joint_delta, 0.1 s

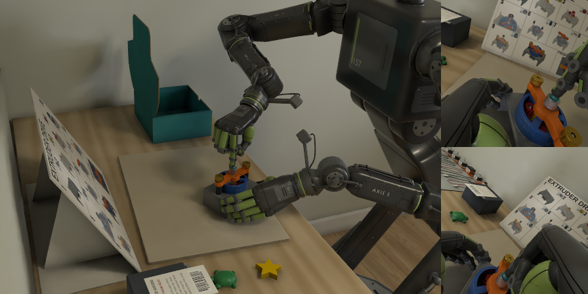R joints 71 35 -97 122 12 -56 81, 441 19 922, 24 26 -94, 81 48 34, 0, tips 21 44 80, 17 47 124, 6 43 75, -10 40 66, -22 39 60. L joints -13 11 -22 120 -4 -39 79, 423 49 849, 41 -74 -54, -88 -48 -1, 96, tips 16 15 121, 22 -112 121, 5 -111 124, -13 -103 123, -28 -104 103. Torso joints 445. Base. Camera 826 994 1529, -30 -83 -48, -95 32 5

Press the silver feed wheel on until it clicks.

R486497494490488504502500t500501500i499502500m500500500r500500500l500500500 L501501500500504499501500t498489502i497514504m501513502r501503501
